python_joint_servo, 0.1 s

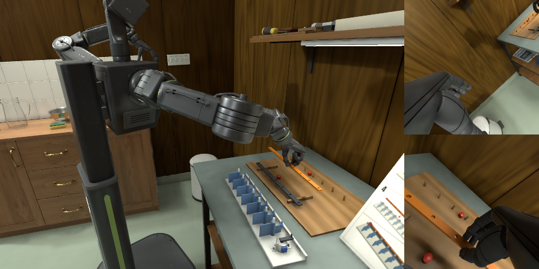R joints 51 83 -71 110 43 -54 68, 480 -432 888, 0 1 -100, 92 -40 0, 10, tips 13 26 105, 20 49 106, 6 48 106, -8 34 51, -18 34 46. L joints 56 129 -25 125 137 -69 -12, 292 359 1231, 0 0 -100, -90 43 0, 81, tips 13 10 103, 18 -89 104, 3 -90 105, -11 -90 102, -24 -88 86. Torso joints 730. Camera -208 -868 1310, 52 77 -36, 82 -58 -4
right.servo_j([0.882, 1.444, -1.231, 1.917, 0.753, -0.935, 1.189])
right.gripper.move(0.010)
right.move_thumb(0.013, 0.026, 0.105)
right.move_index(0.020, 0.049, 0.106)
right.move_middle(0.006, 0.048, 0.106)
right.move_ring(-0.008, 0.034, 0.051)
right.move_little(-0.018, 0.034, 0.046)
left.servo_j([0.970, 2.243, -0.435, 2.180, 2.387, -1.201, -0.204])
left.gripper.move(0.081)
left.move_thumb(0.013, 0.010, 0.103)
left.move_index(0.018, -0.089, 0.104)
left.move_middle(0.003, -0.090, 0.105)
left.move_ring(-0.011, -0.090, 0.102)
left.move_little(-0.024, -0.088, 0.086)
torso.move(0.730)

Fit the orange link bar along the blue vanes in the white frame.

right.servo_j([0.874, 1.475, -1.233, 1.946, 0.753, -0.926, 1.199])
right.gripper.move(0.000)
right.move_thumb(0.013, 0.031, 0.103)
right.move_index(0.019, 0.048, 0.105)
right.move_middle(0.005, 0.045, 0.104)
left.servo_j([0.971, 2.243, -0.435, 2.180, 2.387, -1.201, -0.205])
